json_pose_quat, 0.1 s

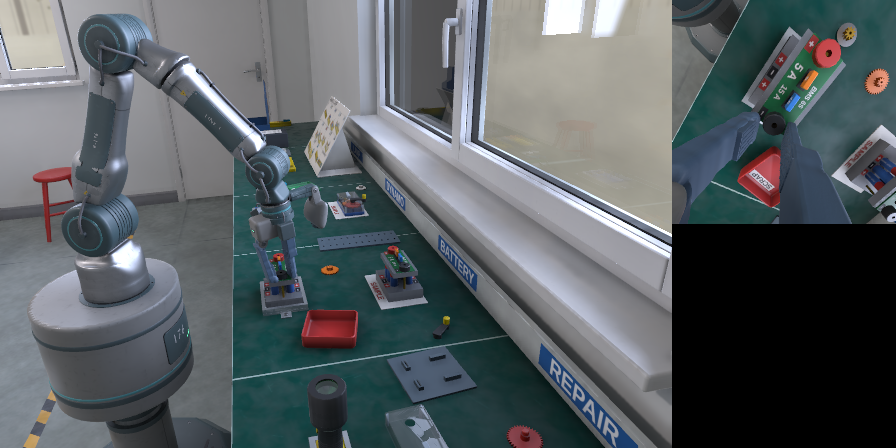R 463 -42 97, 8 4 -100, 84 54 9, 31. Base. Camera 647 -1026 629, -7 92 -39, 100 5 -5
{"arm": {"position": [0.463, -0.042, 0.097], "rotation": [0.024, 0.477, 0.877, 0.038], "gripper": 0.031}, "base": [0.000, 0.000, 0.000]}

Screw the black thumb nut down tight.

{"arm": {"position": [0.461, -0.032, 0.097], "rotation": [0.013, 0.247, 0.968, 0.043], "gripper": 0.020}}
